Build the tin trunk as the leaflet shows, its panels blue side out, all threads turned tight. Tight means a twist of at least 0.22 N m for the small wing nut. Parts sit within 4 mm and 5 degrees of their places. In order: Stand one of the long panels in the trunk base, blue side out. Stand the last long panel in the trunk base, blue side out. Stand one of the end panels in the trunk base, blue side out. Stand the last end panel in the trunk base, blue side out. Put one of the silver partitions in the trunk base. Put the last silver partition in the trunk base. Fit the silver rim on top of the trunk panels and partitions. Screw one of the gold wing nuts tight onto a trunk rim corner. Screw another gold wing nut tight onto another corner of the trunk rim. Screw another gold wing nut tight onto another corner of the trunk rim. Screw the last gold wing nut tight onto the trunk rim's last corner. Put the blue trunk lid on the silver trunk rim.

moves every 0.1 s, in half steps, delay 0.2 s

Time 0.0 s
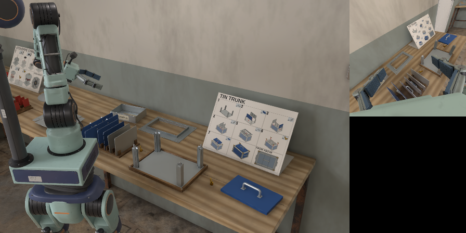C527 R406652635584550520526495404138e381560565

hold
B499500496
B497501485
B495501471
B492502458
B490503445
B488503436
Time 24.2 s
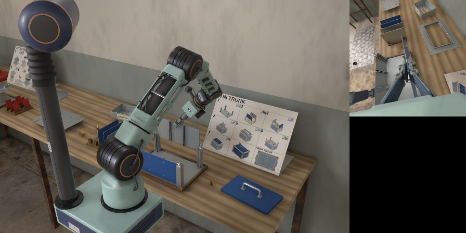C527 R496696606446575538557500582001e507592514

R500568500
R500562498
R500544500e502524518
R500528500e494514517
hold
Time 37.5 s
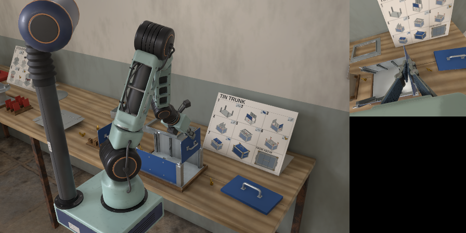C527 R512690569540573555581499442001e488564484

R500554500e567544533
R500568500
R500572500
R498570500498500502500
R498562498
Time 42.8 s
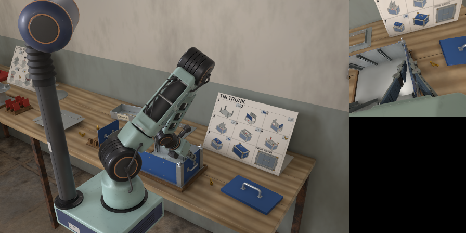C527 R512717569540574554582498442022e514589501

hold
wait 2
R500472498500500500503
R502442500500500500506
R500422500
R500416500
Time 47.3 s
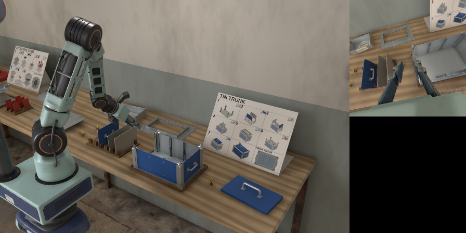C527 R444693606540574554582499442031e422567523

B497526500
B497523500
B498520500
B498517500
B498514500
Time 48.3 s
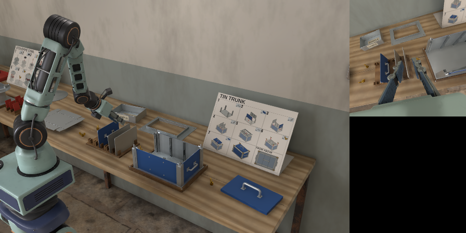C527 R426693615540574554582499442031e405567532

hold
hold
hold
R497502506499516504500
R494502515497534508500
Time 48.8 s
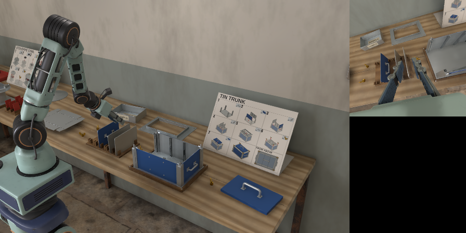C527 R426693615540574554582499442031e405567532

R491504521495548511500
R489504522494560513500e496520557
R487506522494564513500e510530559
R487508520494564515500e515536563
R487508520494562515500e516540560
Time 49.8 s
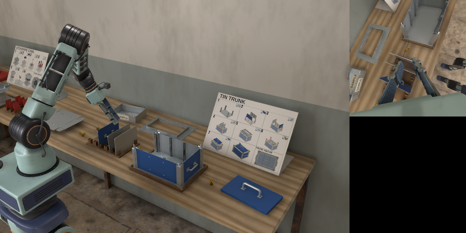C527 R418696627546589494486501401031e407583562

R483506526512576516500e514538530
R481506527512574514500e516536526
R482508529512576514500
R484508528512576514500
R482506531516578510500
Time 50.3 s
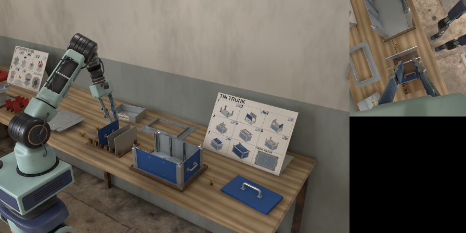C527 R413697634521595479424502435031e410593571

R480506531521582505500
R478506533522584501500
R481506535522588499500e495490495
R481508535522586499500e491486493
R482514533522582499500e485484494
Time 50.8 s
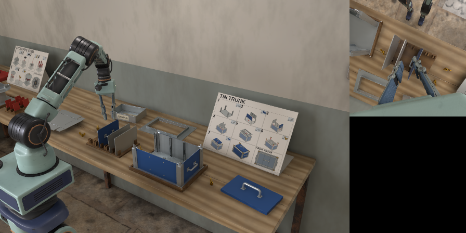C527 R407699643502599488401503510031e410595572

R485524526518562498500e486490500
R490532516512538498500
R495524507506520501500
R500510502
R500504500500502500500
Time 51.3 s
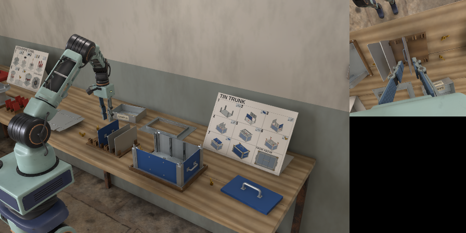C527 R404705649500600500418500557031e407593572

hold
hold
hold
R497520494503500504500
R497540490503500506500
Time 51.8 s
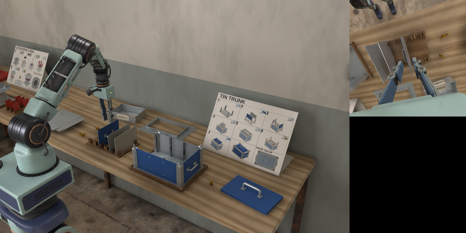C527 R404706649500600500418500558031e407593572

R499544492503500506500
R499540496
R498526500
R498514500500500500469
hold
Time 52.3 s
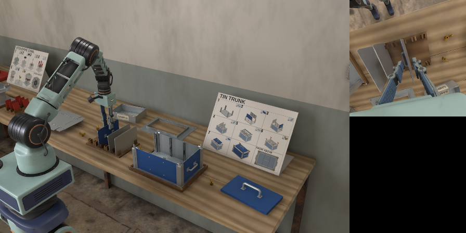C527 R404716648497600502418496558031e410597574

hold
hold
R500500500
hold
hold
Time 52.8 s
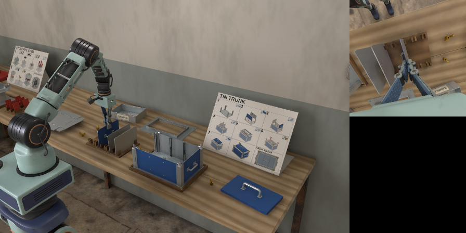C527 R404716648497600502418496558001e410597574

hold
R500496500
R502476500
R502448500500500498500
R502422500
R500404500498500498500
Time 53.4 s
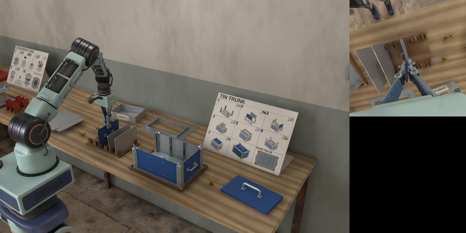C527 R404713648497600502418496558001e409594572

R500398500498500498500
R502398498497502496500e486464472
R511402490497518496500e488466469
R522412483498538498500
R538446471500562500500
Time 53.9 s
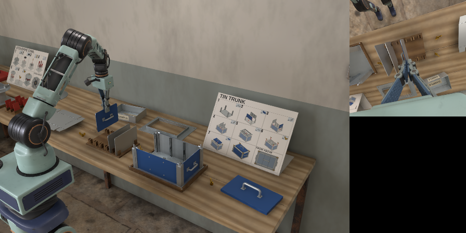C527 R404686647499600501420499560001e405583564

R551476461500582500500
R555494458500590500500
R557498456500594500500
R557498456500592500500
R557498456500592500500
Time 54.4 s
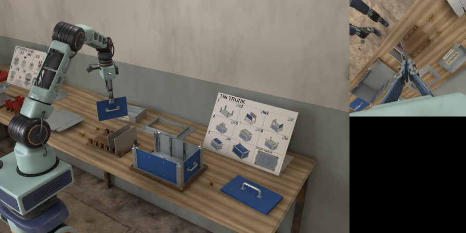C527 R416676638500600501477499597001e402576556

R559500456500594500500
R557500456500594500500e502490482
R557498456500594498500e502492482
R557498456500594498500
R557498456500594500500
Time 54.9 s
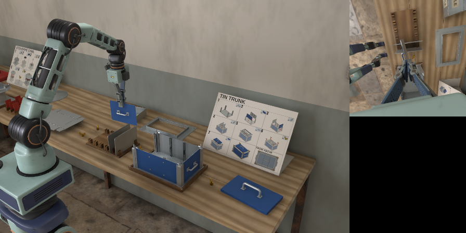C527 R432676626500600500561500579001e401572550

R557500456502594500500
R556500454502594500500
R555498456500592500500
R555498458500592498500
R553504460500586498500
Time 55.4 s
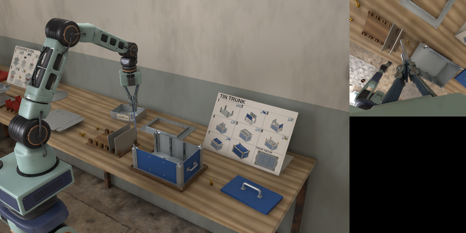C527 R448676614500600501600500501001e401571548

R538516469500564500500
R524526481500540500500
R511520492500518498500
R504508497500506498500
R500502498500502500500
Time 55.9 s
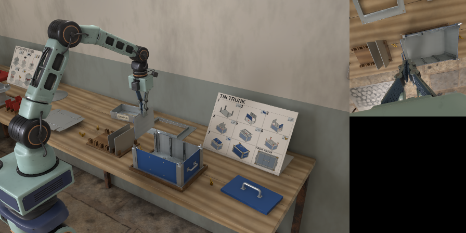C527 R458680606500600501583500444001e402573549

hold
hold
hold
R499514504500500502500
R497530508501500504500
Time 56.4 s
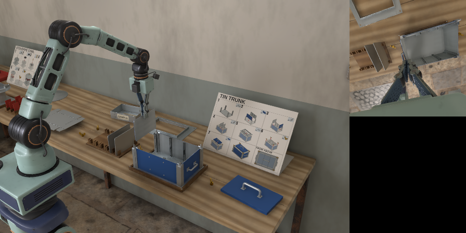C527 R458680606500600501582500443001e402573550

R497534506
R499532504500500502500
R498528500e504512518
R500530500e500510518
R498540500e499514524
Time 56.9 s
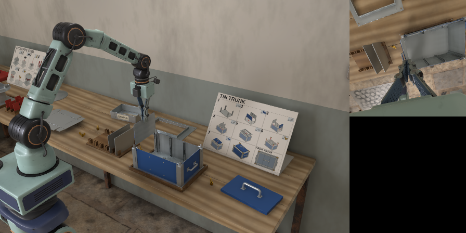C527 R458688607498600501582502443001e405576553

R500554500e504520528
R500564502e508526531
R500572500e507532537
R500572500
R500564500
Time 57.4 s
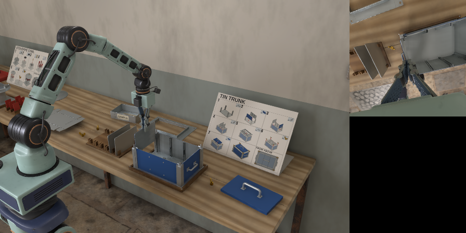C527 R458702607498600501582502443001e406582561

R500544500
R500526500
R498512500
hold
hold
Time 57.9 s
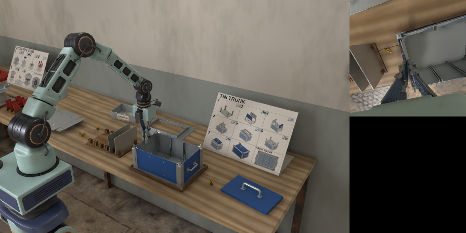C527 R458715607498600501582502443001e409587566

hold
R500502500500500502516
hold
hold
R500500500
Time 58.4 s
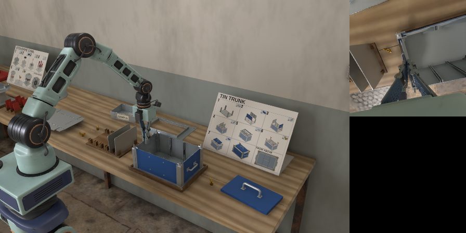C527 R458716607498600501582502443011e409588566

hold
hold
R500482500
R500450500
R495424505503500495500
R486414512511500490500
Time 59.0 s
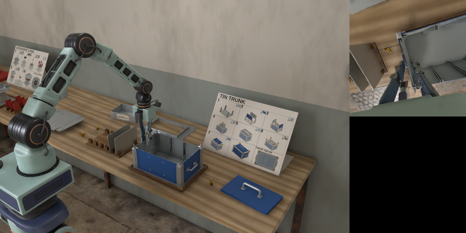C527 R458713607497600501582502443022e408585564

R475430522520500485500
R464460531530500480500
R455486538535500477500e441458466
R455498540535500475500e448470477
R459502538533500475500e472480476
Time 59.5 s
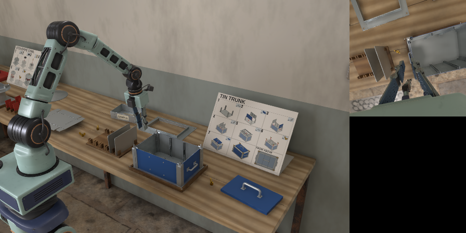C527 R451696613511597519582502443022e393571553

R464506531530500480500
R468508529528500480504
R468512531528500480500
R462514533531500478506
R459516538535500477500
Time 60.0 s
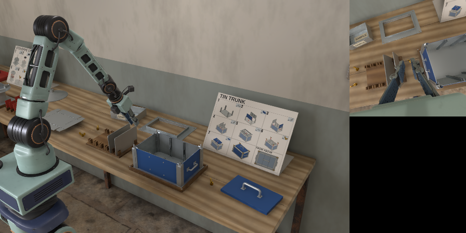C527 R441698622531583545582500443026e396568546

R453518543537500477500
R460526536532498482500e559564559
R477536521519498489500e563568548
R491532509511500494500e553556531
R497518506e532534512
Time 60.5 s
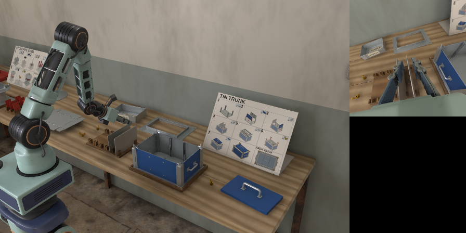C527 R430704630546560566582500443030e412582557

Re516514500
hold
hold
R502504500
R505522495505500507500e539526493
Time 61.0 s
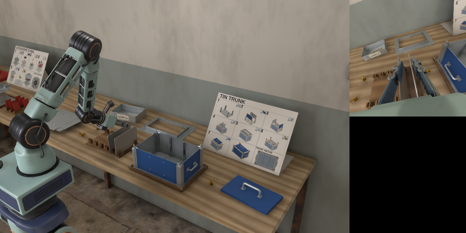C527 R429708631547557567582501443030e416586559

R507538493510500515500e574550482
R507544495508500513500e574560484
R502540500e555556492
R498528500e538542495
R500514500e524526495
